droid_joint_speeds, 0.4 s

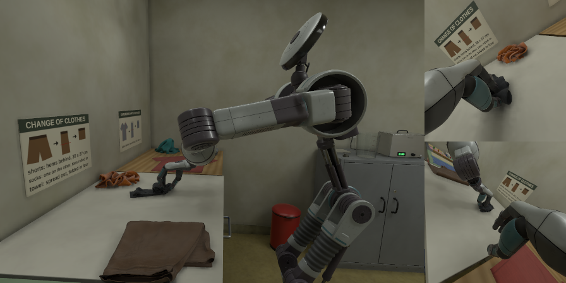R joints 68 92 -72 123 113 -14 -42, 549 -343 945, 24 25 -94, 67 65 35, 46, tips 22 25 153, 30 91 154, 6 91 154. L joints 103 19 -113 107 17 -88 114, 711 -62 868, 34 5 -94, -93 -15 -35, 11, tips 22 -40 154, 30 -70 155, 6 -74 155. Torso joints 488. Base. Camera 429 1073 1291, 5 -99 -16, -100 -5 2

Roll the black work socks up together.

[0.00, 0.00, 0.00, 0.00, 0.00, 0.00, 0.00, 0.62, 0.000, 0.000, 0.000, 0.000, 0.000, 0.000, 0.000, 0.000, 0.000, -0.01, 0.00, 0.00, -0.03, -0.01, 0.03, -0.01, 1.00, -0.001, 0.000, 0.001, 0.000, 0.014, 0.001, 0.000, 0.002, 0.000, 0.000, 0.000, 0.000, 0.000]
